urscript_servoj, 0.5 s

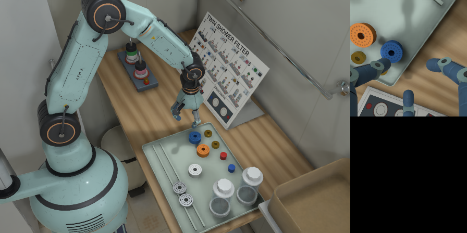R joints 87 25 116 12 39 -105, 6 -442 948, 0 0 -100, 99 14 0, 59, tips 0 -38 147, 32 19 146, -33 19 146. Torso joints 278. Base. Camera -811 -107 1950, 63 -22 -75, -32 -95 1
servoj([1.5269, 0.4397, 2.0166, 0.2166, 0.6894, -1.8397])
rq_move(148)
set_thumb([0.000, -0.038, 0.147])
set_index([0.032, 0.019, 0.146])
set_middle([-0.033, 0.019, 0.146])
set_torso([0.278])
set_base([0.000, 0.000, 0.0000])

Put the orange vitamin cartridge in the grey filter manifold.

servoj([1.7098, 0.5846, 1.9613, 0.2233, 0.6195, -2.1119])
set_index([0.033, 0.019, 0.146])
set_middle([-0.034, 0.019, 0.146])
